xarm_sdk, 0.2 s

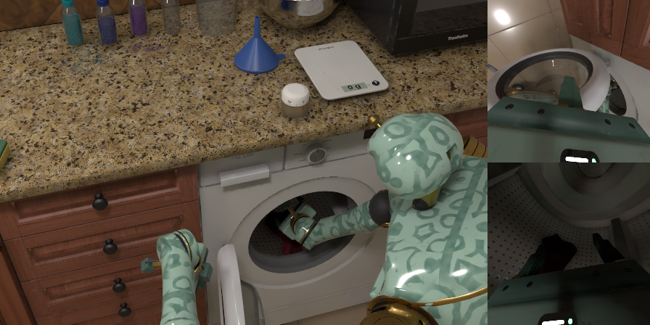R 661 -443 348, 61 -65 -45, -34 -73 59, 88. L 640 100 629, 2 -35 -94, 24 -91 34, 0. Camera 141 804 1803, 35 -64 -68, -88 -48 0
right.set_servo_cartesian([660.7, -443.3, 348.2, 127.2, -41.8, 16.5])
right.set_gripper_position(681)
left.set_servo_cartesian([640.1, 99.9, 629.5, 160.0, 3.6, 13.4])
left.set_gripper_position(0)

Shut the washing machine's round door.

right.set_servo_cartesian([650.7, -432.3, 348.6, 124.7, -41.5, 19.7])
left.set_servo_cartesian([640.1, 99.8, 629.4, 160.0, 3.6, 13.4])
left.set_gripper_position(2)
